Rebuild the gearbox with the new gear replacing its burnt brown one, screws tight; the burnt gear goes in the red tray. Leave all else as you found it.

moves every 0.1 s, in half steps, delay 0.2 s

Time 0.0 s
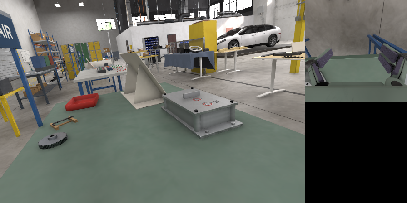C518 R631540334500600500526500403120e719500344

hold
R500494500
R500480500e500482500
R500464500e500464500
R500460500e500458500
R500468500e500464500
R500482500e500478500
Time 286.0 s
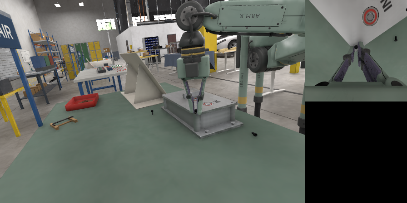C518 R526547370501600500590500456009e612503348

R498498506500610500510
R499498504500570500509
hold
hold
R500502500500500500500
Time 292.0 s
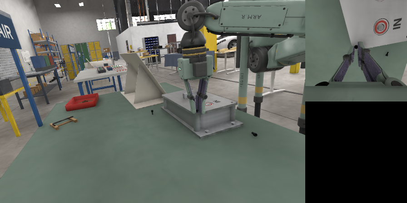C518 R527548370500600500600500501009e613504348

R494498504500608500500e497490503
R496498505500600500500
R499498504500566500500
hold
hold
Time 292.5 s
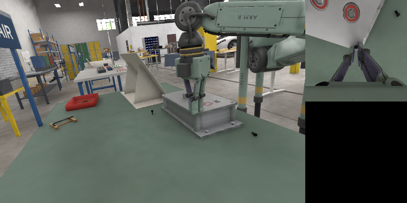C518 R526547371500600500558500419008e611504348

hold
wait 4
R501498504500550500500e505482504
R500498506500590500510
R501498504500566500500
hold
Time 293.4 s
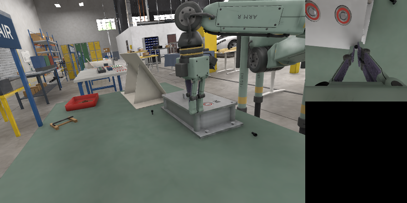C518 R526547371500600500533500406008e611504348

R500500500500506500500
hold
R500500500
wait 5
R498502499
hold
R500500500
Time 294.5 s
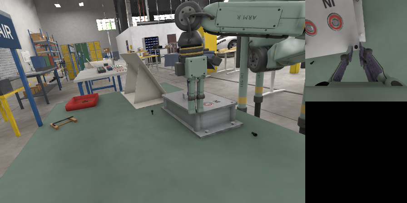C518 R526547372500600500513500401018e611505348

hold
R500496500500498500506
R500478500500494500500
R502460501500484500500
R509458497500450500500e513460511
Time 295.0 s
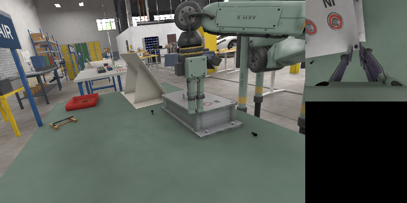C518 R526547372500600500515500401020e611505348

R520468492500418500500e527452513
R530482487500406500500e542458512
R539492484500402500500e551464513
R542498482502402501500e554468514
R542500482502400501500e548488508
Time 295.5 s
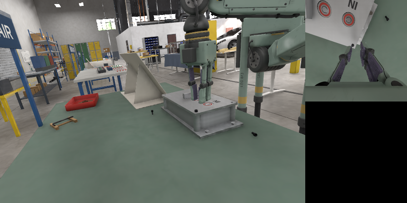C518 R531538370500600499570500429024e616495350

R542500482500400500500e545500505
R542500482501400498500e544496506
R542500482501400498500e543502504
R542500482500402500500e546496509
R542500482500402500500e544504506
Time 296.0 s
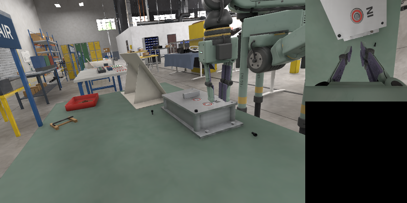C518 R542538365500600500599500515024e630491353

R541498484500402500500e543500510
R541500484500402500500e542500512
R542500482500402500500e542502512
R542502482502400501500e543496517
R541506484503402499500e540502513
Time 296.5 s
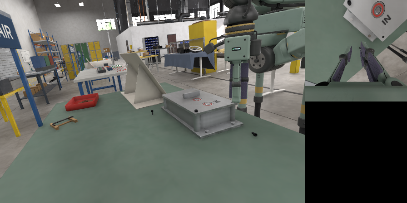C518 R554538360500600500546501589024e642491355

R537514485501400498500e537498515
R530524487500402500500e531512508
R520534490500402500500e523510506
R510542495500402500500e511520498
R504544499500400500500e503514497
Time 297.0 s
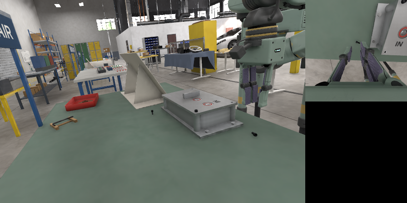C518 R564542356499600500456500590024e653492359

R502546501500402500500e503526491
R500544500500410500500e501520492
R500544500500422500500
R500538500500454500500
R500530500
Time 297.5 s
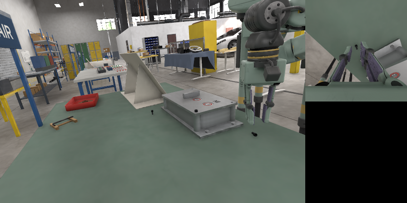C518 R565554356500600500402500522024e655497358

R500518500
R500510500500500500500
hold
hold
hold
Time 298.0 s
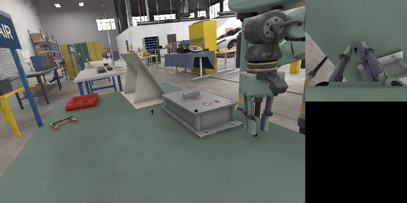C518 R565560356500600500400500508024e655498358

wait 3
R502512501500500500494
R503522503
R503522503
R502518501
R500512500
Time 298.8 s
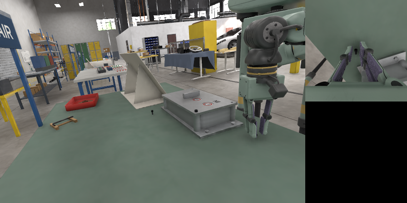C518 R565563356500600500400500508018e655499357

R500508500
hold
hold
R500500500500500500482
hold
hold
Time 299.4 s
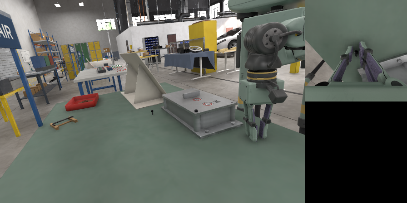C518 R565566356500600500400500508018e656500357

hold
hold
hold
hold
hold
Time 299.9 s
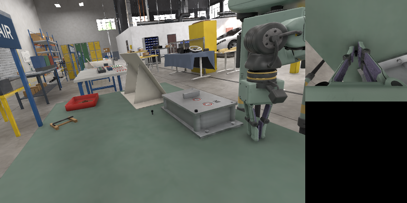C518 R565566356500600500400500508009e656500357

R500480500
R500464500
R500464500
R500474500
R500486500
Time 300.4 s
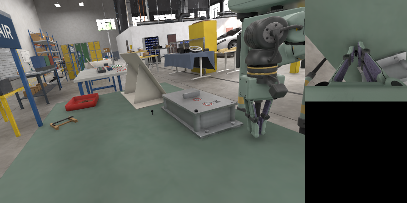C518 R565562356500600500400500508009e656498358

R500496500
hold
hold
R500474500
R500448500500504500500
R500436500500534500500
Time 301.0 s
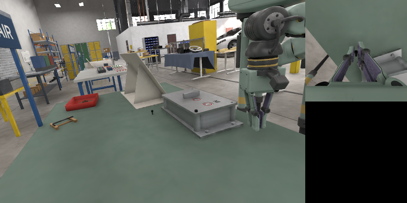C518 R565558356500600500400500508009e656496358

R500434500501566498500
R500436500501582498500e487516487
R500436500500588500500
R500434500500590500500
R499436502501590498500e482490496
